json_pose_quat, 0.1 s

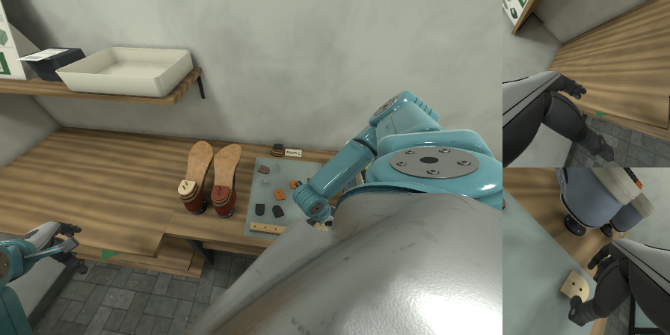R 113 -409 31, 0 0 -100, -69 -72 0, 37, tips 16 11 113, 15 83 115, 6 43 74. L 482 184 187, 0 0 -100, -100 0 0, 96, tips 15 12 123, 21 -106 124, 4 -106 125. Base. Head -42 49. Camera 109 -52 628, 48 -44 -76, -67 -74 0
{"right": {"position": [0.113, -0.409, 0.031], "rotation": [0.000, -0.928, 0.373, -0.002], "gripper": 0.037, "thumb": [0.016, 0.011, 0.113], "index": [0.015, 0.083, 0.115], "middle": [0.006, 0.043, 0.074]}, "left": {"position": [0.482, 0.184, 0.187], "rotation": [0.000, -0.707, 0.707, 0.000], "gripper": 0.096, "thumb": [0.015, 0.012, 0.123], "index": [0.021, -0.106, 0.124], "middle": [0.004, -0.106, 0.125]}, "base": [0.000, 0.000, 0.000], "head": [-0.739, 0.859]}

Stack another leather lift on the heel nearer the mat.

{"right": {"position": [0.113, -0.409, 0.022], "thumb": [0.015, 0.011, 0.113]}, "head": [-0.737, 0.859]}
